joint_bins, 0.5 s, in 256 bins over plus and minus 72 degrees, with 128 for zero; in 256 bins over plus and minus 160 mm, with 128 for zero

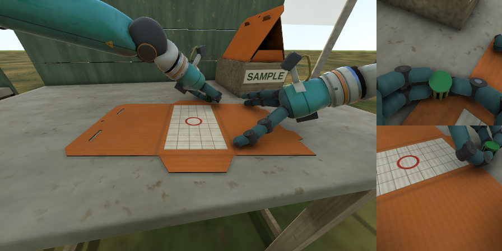R joints 28 50 -13 122 76 -52 59, 457 -119 828, 38 77 -52, 91 -41 5, 126, tips 0 -101 126, 12 102 129, -12 102 128. L joints 94 44 -83 97 -134 30 -48, 584 -73 833, 46 -64 -62, -82 -57 -1, 19, tips 0 20 129, 12 -16 131, -12 -17 131. Torso joints 415. Base. Head 0 32. Camera 190 0 967, 85 0 -52, 0 -100 0

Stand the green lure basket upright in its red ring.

128 128 128 128 128 128 128 255 128 128 127 128 128 128 128 128 128 137 132 124 133 139 134 129 7 128 128 128 128 128 128 128 128 128 129 128 128 128 128 128
